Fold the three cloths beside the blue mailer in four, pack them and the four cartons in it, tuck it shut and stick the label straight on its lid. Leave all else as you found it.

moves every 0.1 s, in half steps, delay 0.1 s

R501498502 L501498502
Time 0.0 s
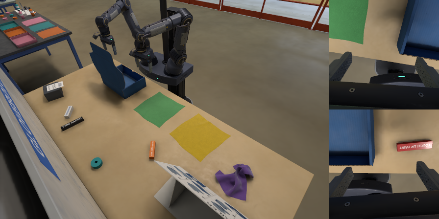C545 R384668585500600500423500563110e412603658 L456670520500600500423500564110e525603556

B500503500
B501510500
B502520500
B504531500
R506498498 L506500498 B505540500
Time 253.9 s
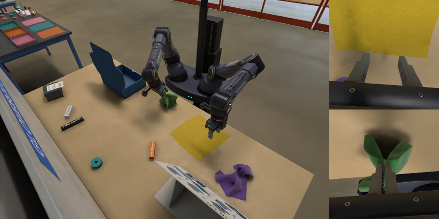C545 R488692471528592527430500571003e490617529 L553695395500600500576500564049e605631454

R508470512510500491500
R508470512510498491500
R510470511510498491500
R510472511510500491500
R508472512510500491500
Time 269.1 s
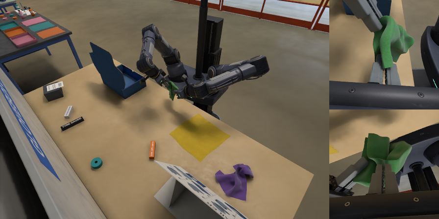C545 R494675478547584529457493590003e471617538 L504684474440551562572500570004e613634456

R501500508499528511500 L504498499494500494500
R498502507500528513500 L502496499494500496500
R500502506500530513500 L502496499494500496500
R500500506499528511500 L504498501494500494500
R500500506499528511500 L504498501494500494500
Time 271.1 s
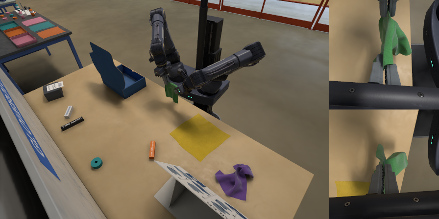C545 R493677484515598491562498578003e484602566 L507683471453574548572500570004e607620466

R497500505500514506500 L500498500497500497500
R499500504499512504500 L502498499497500497500
R500498506501508504500
R499498504501504502500
hold
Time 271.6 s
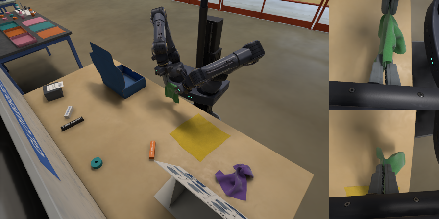C545 R493677485510599490571500571003e485601568 L508682470455576547572500570004e606619467

hold
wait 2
R501500504 L501498504
R502500506 L504498505
R504498507 L506498506
R508498510 L507498508
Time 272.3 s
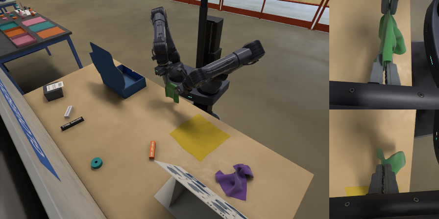C545 R493677486510599490571500571003e485601568 L508682471455576546572500570004e607619468

R510500511 L510500511
R511500515 L513500515
R514500518 L514500517
R517500520 L517500520
R519502521 L519500521
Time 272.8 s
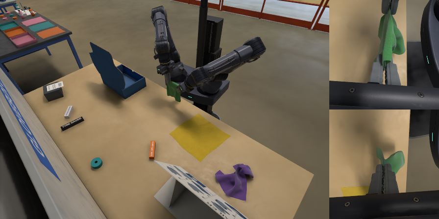C545 R497677489510599490571500571003e486600571 L512683474455576546572500570004e609616473

R521502525 L522502522
R523504526 L523504524500498500500e511482534
R524504528500502500500 L526504527e510480543
R526506529 L528504529e506476551
R527506531 L528506529e501476554
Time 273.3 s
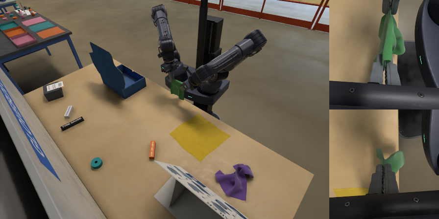C545 R503679495510599489571500570003e486600575 L518684480455576546571500570004e611612481

R526506529 L526506529e507486542
R526510529502500499500 L526508529e529506518
R530512532504500499500 L529510531499500498500e544520500
R532512534503500497500 L531510532501500497500e547526495
R530516534503500497500 L532512534503500497500
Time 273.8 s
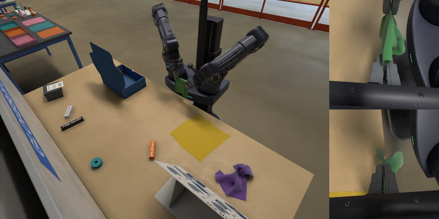C545 R511681503510599491571499570003e486600580 L525686488455577546571499570004e617611489

R527518531503500497500 L530516532503500497500
R520522523503500497500 L523520526503500497500
R511524515504500494500 L516524518505502496500
R505532509506500494500 L509530510506502494500e471482501
R501538504508500491500 L504534505508500491500e450470502
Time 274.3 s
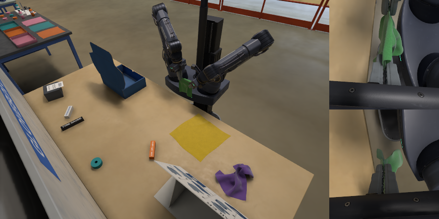C545 R516688509514599495571493570003e486600582 L531692494458576549571494570004e624616488

R501542502510500491500 L501538502508500491500e451480486
R498542501510500491500 L501542502508500491500
R498534501510500491500 L503536501508500491500
R496528499510500491500 L502530499510500491500
R492522494510500491500 L497522497511498490500
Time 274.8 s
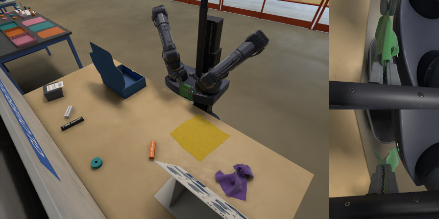C545 R516698509523597503570481569003e487600572 L532703495465575555570483569004e615613482

R488520489511500488500 L494520494511500488500
R485518486511500488500 L491518490510500486500
R482516485511500488500 L485516486511500488500
R482514483511500490500 L482512485510500491500
R479512482511500490500 L482512483509500489500
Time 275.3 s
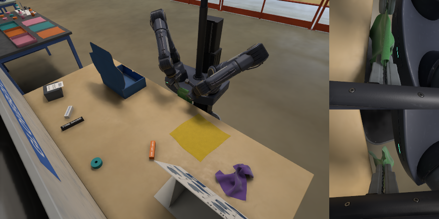C545 R512704505533593513567467566003e484602561 L529708491473572563567468566004e611622465

R479512482511500488500 L482512483511500488500
R479512482511500488500 L482510483511500488500
R479510480510500491500 L481510481510500491500
R476510478508500493500 L479510480508498491500
R474510477508500493500 L475510476508500491500
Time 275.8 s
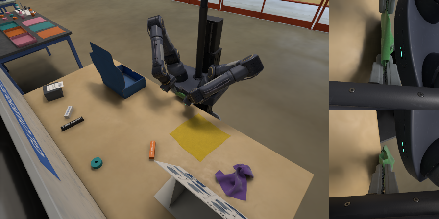C545 R506707498543587523563453562003e479609547 L523712485480568571563453562004e602633452

R474510477508500491500 L473508475508500491500
R474508477508502491500 L473508475510500491500
R473506475508500491500 L473506475508500491500
R473506475506500494500 L475504475506500494500
R476504478507500496500 L476502478506500494500
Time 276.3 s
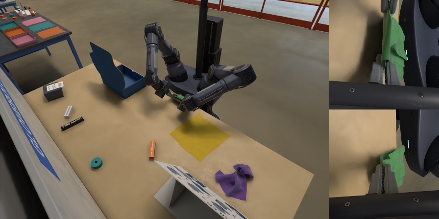C545 R498710491550582529559444558003e475616537 L516714478486564576559444558004e593640444

R479502480505500496500 L477502480
R479502482503500497500 L479502480503498497500
R480502483501500497500 L482502483
R483502487501500497500 L483500487501500497500
R486502490 L486500488
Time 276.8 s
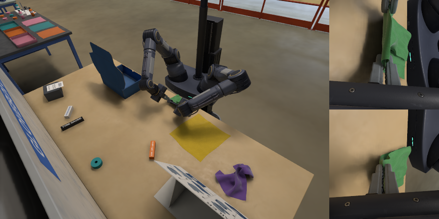C545 R493710485552579532557440556003e472621532 L510715473488561578557440556004e587645441

R486500490502500499500 L488500489502500499500
R489500491 L491500490
R492500494 L491500492
R496498499501500497500 L494500496
R498498501 L495500497499498498500
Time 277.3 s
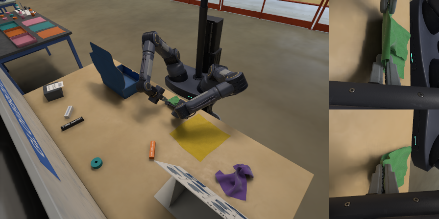C545 R490711483553579533557439555003e472623530 L508715470488560579556439555004e584647440

L497500499
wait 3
L501498502
L501496502500500500509
L501494502
L501488497498500501514
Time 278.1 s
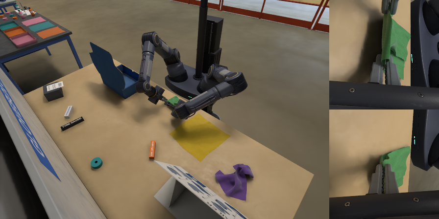C545 R490711483553578533556438555003e471624529 L507714470488560579555438556004e584647440

L501482489498500501500
L503478478500500500503
L508474468
L512474460
L515476457
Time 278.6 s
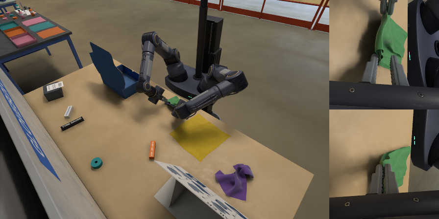C545 R490711483553578533556438555003e471623529 L509709464488561579556438556021e585645441

L513478462498500501500
L508484479495502504500
L501488491489502506500
L499490498485502507500
L500492500482502508500
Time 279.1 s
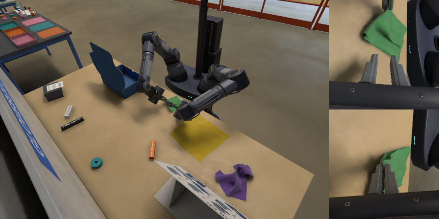C545 R490711483553578533556438555003e471623529 L511705457488563576557442558021e586643442

L500494500482502508500
L501494502484504507497
L501492502484504507500
L503494501482502508496
L503494503482502508500
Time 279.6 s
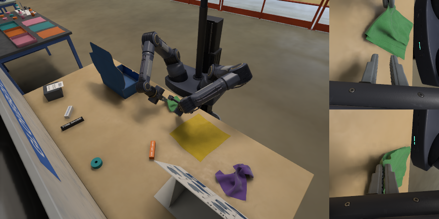C545 R490711483553578533556438555003e471624529 L511703456484575564563458565017e590635447

L504494505482502508500
L504494507482502508500
L505494509482502508497
L506496511482502508500
L508496512484502507500
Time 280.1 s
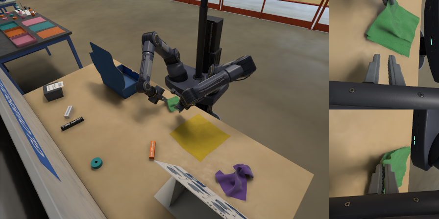C545 R490711483553578533556438555003e471624529 L512702457479583551567475569014e595628454

L509496514484502507500
L512496517482504508500
L513498519484504507500
L513498519485502507497e522480529
L513498519487502506500
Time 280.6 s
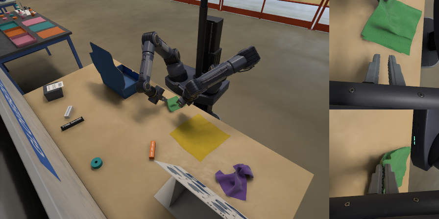C545 R490711483553578533556438555003e471624529 L515702461474588539570490570014e600622461

L512498517489502504500
L509498516490500503500
L506500513492500502500
L505500509
L504498505
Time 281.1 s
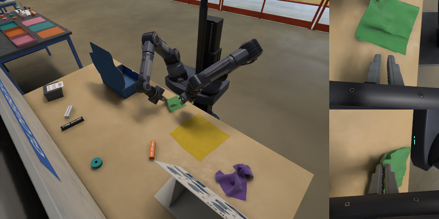C545 R490711483553578533556438555003e471624529 L517702465471591530571500570011e603617468

hold
hold
R498500501498500501500
R498502501499500503500
R498504501499500504500 L501498502499500503500
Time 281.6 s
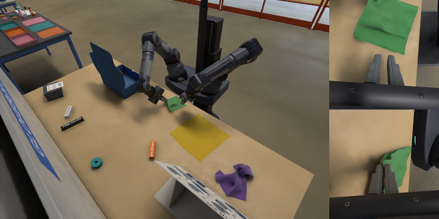C545 R490711483553579533557439555003e471623529 L518702465471591530571500570011e603617469

R500506500497498505510
R498506501496498506504 L501500502500500500500
R497506499494498508506 L499500503
R497506497493498511500
R496504499493498511504
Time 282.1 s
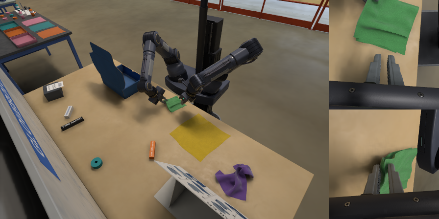C545 R489713482548582531559444558013e473623529 L518702465470591530571500570011e604617469

R496502499489500512500
R497500499487500513519
R497500499487500513500
R494500496487500513500 L501498502
R492500494485500513500
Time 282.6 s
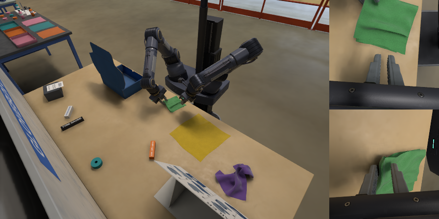C545 R488714481537591521565459564023e476618534 L518702465470591530571500570011e604617469

R489500493486500515505
R488500489488500514500
R486500488487500513500
R485498486485500513500
R483496487485500513500
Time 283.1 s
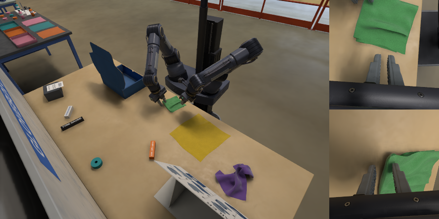C545 R485714478525596510569474568028e479615536 L518702465470591530571500570011e604617469

R486494488487500513500
R486488490487500513504
R485474501489500512500
R485460511490500509507
R483456514490500509500
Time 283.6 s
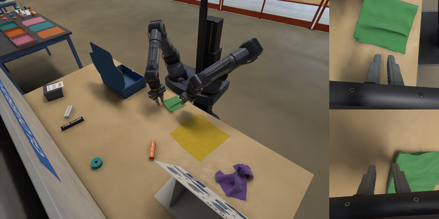C545 R481710476514599500571490570028e482611541 L518702465470591530571500570011e604617469

R480460517491500511503
R479466519490500514500 L501498502499498498500
R480472521490502514500 L501498504499494498500
R478474524490502516500 L501498504499490496500
R480474528490500516505 L504498505499484492504
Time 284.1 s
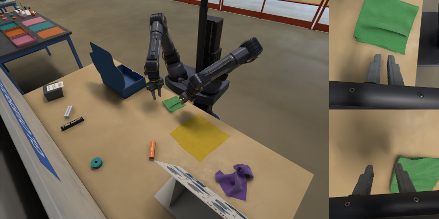C545 R475700480502599490572505569037e484605553 L518702465470591529569500572011e603616469

R479474532490500516500 L504498507499478490500
R478476535490500516500 L502498508500474487506
R478478537490502516500 L501498508499470485500
R478480537490502516504 L499498511499468485503
R478482541490500516500 L501498515499466485500
